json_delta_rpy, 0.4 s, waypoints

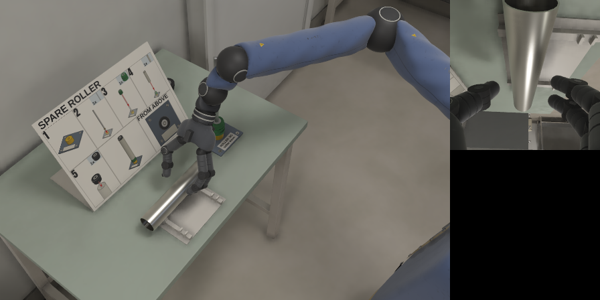R 686 382 85, -22 56 -80, -93 -36 1, 71, tips 0 -48 176, 15 46 177, -15 46 178. Base. Camera -37 702 1170, 53 -34 -77, -54 -84 0

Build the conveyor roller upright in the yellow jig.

{"arm": {"position": {"x": -5.8, "y": 15.6, "z": -35.9}, "rotation": {"roll": 0.0, "pitch": -0.1, "yaw": -0.1}, "grip": 0.36, "thumb": {"thumb_x": 0.0, "thumb_y": 7.0, "thumb_z": -0.5}, "index": {"index_x": 0.0, "index_y": -5.0, "index_z": 0.0}, "middle": {"middle_x": 0.0, "middle_y": -5.0, "middle_z": -0.5}}}
